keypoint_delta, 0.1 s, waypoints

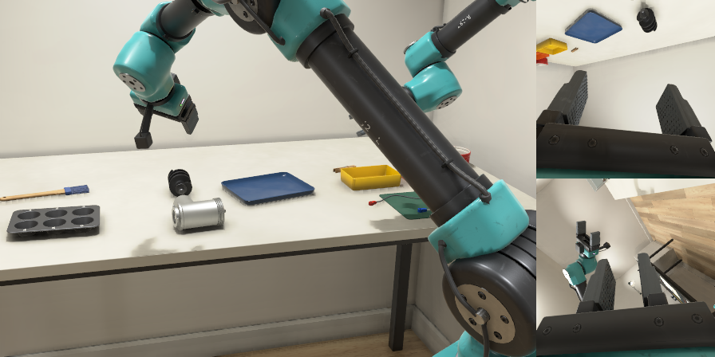R 200 347 1383, -90 37 -22, 42 86 -29, 30. L -187 313 1280, 12 66 74, -92 -20 33, 82. Camera 586, 0 32 95, 100 -1 0

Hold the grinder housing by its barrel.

R463504513511517467514520501 L498521518556479522476543452
